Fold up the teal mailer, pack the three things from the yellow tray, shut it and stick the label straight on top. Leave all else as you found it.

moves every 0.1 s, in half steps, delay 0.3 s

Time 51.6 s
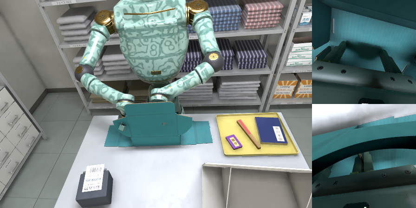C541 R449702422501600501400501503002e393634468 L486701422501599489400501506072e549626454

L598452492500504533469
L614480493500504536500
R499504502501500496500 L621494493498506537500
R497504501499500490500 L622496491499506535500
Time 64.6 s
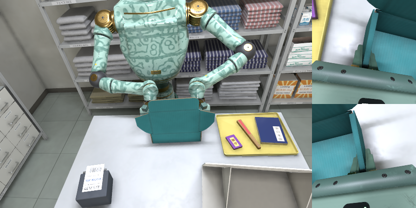C541 R473703425499586449400501503009e404649476 L530703421499586449400501504009e592631478

R498478499504498501500 L503458499510500499500e508470488
R498452499506500499500 L501416498520500499500e509444475
R496424499513500499500e494470477 L502396501527500499500
R500408500517500499500e500458467 L502402501527500499500
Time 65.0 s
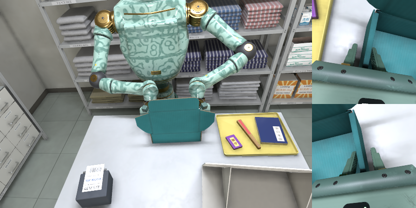C541 R472703426499587451400500503034e404650476 L530702422499587451400501504034e592631478

R525414497520500499500 L502438501517500499500
R552434498522498500500 L499478502507500500500
R570464498520498499500
R578492498517500499500
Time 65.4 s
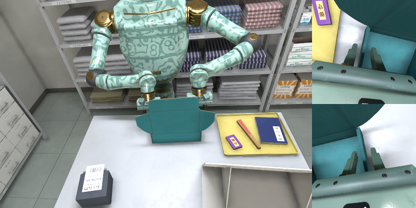C541 R472686425500592460400501503034e403644471 L531681421500594467400501504034e594619473

R566504498514500500500 L500500500
R546504499510500499500
R523502501
hold
